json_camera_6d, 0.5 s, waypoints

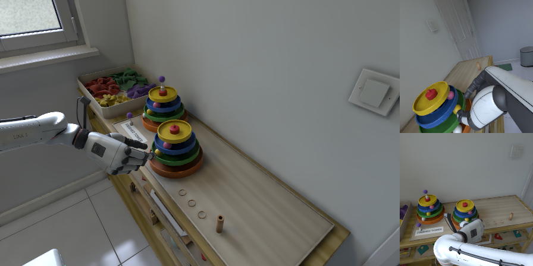R -184 62 813, 61 12 78, 66 47 -59, 19, tips 21 38 177, 22 95 178, 9 61 105, -14 57 94, -31 55 84. Base. Camera 663, 2 -79 -61
{"arm": {"position": [-0.184, 0.062, 0.813], "rotation": [0.439, -0.874, -0.207, 0.655, 0.469, -0.592], "gripper": 0.019, "thumb": [0.021, 0.038, 0.177], "index": [0.022, 0.095, 0.178], "middle": [0.009, 0.061, 0.105], "ring": [-0.014, 0.057, 0.094], "little": [-0.031, 0.055, 0.084]}, "base": [0.000, 0.000, 0.000]}

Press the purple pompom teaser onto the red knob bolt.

{"arm": {"position": [-0.152, 0.051, 0.799], "rotation": [0.344, -0.928, -0.141, 0.813, 0.370, -0.449], "gripper": 0.019, "thumb": [0.021, 0.037, 0.177], "index": [0.021, 0.095, 0.178], "middle": [0.009, 0.061, 0.106], "ring": [-0.014, 0.057, 0.094], "little": [-0.030, 0.055, 0.084]}, "base": [0.000, 0.000, 0.000]}
